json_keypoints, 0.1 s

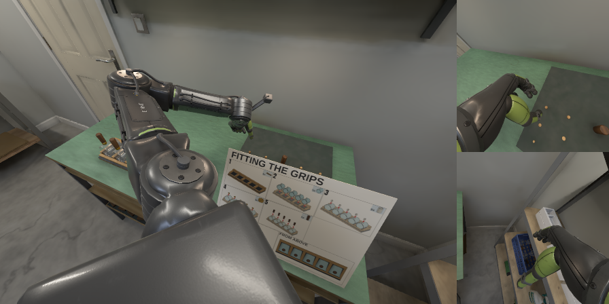R 506 -189 505, 0 0 -100, 100 0 0, 96, tips 15 -12 123, 21 106 124, 4 106 125, -13 107 122, -28 104 102. L 358 549 154, 36 -9 -93, -5 -100 8, 36, tips 15 -22 124, 24 -72 125, 7 -72 125, -10 -40 66, -21 -39 59. Base. Head 66 46. Camera 54 75 616, 28 63 -72, 91 -41 0
{"right": {"points": [506.6, -189.4, 624.6, 448.3, -189.5, 504.8, 564.3, -189.5, 504.5], "thumb": [14.9, -12.0, 123.1], "index": [21.1, 105.7, 124.2], "middle": [3.9, 106.3, 125.3], "ring": [-12.5, 106.7, 121.6], "little": [-28.1, 104.4, 102.2]}, "left": {"points": [314.3, 560.2, 265.1, 356.3, 521.7, 155.9, 359.3, 577.0, 151.7], "thumb": [15.1, -21.6, 124.1], "index": [23.6, -72.2, 125.1], "middle": [6.6, -72.0, 125.5], "ring": [-9.7, -40.3, 66.0], "little": [-21.4, -39.4, 59.1]}, "base": [0.0, 0.0, 0.000], "head": [1.152, 0.804]}

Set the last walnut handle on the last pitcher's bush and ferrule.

{"right": {"points": [506.8, -189.3, 624.6, 448.6, -189.3, 504.7, 564.6, -189.4, 504.5]}, "left": {"points": [376.5, 523.3, 265.0, 401.6, 487.8, 149.7, 415.0, 541.9, 149.5], "thumb": [14.5, -21.4, 124.1], "index": [23.6, -72.1, 125.1], "ring": [-9.8, -40.2, 65.5], "little": [-20.9, -39.5, 58.7]}, "base": [0.1, 0.0, 0.000], "head": [1.150, 0.803]}
